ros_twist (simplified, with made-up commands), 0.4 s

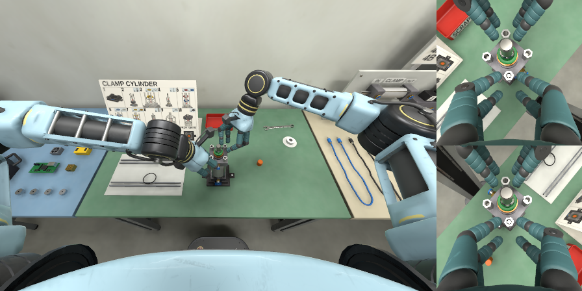R 441 -38 190, -28 34 -90, 77 64 0, 22, tips 19 -19 131, 19 19 131, -19 19 131, -19 -19 131. L 369 38 188, 28 -33 -90, -77 -64 -1, 23, tips 18 19 131, 19 -20 131, -19 -19 131, -19 19 131. Base. Head 0 54. Camera 127 0 623, 58 0 -81, 0 -100 0

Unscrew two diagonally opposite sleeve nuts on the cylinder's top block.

right_twist: {linear: {x: -0.014, y: -0.006, z: 0.003}, angular: {x: 0.01, y: 0.00, z: -0.74}}
right_gripper: {position: 0.012}
right_thumb: {thumb_x: 0.000, thumb_y: 0.015, thumb_z: 0.000}
right_index: {index_x: 0.000, index_y: -0.010, index_z: 0.000}
right_middle: {middle_x: 0.000, middle_y: -0.011, middle_z: 0.000}
right_ring: {ring_x: 0.000, ring_y: 0.011, ring_z: -0.001}
left_twist: {linear: {x: 0.012, y: 0.005, z: 0.003}, angular: {x: -0.02, y: -0.02, z: -0.74}}
left_gripper: {position: 0.014}
left_thumb: {thumb_x: 0.000, thumb_y: -0.010, thumb_z: 0.000}
left_index: {index_x: 0.000, index_y: 0.010, index_z: 0.000}
left_middle: {middle_x: 0.000, middle_y: 0.012, middle_z: 0.000}
left_ring: {ring_x: 0.000, ring_y: -0.009, ring_z: 0.000}
cmd_vel: {linear: {x: 0.000, y: 0.000}, angular: {z: 0.000}}
head: {pan: 0.00, tilt: 0.00}
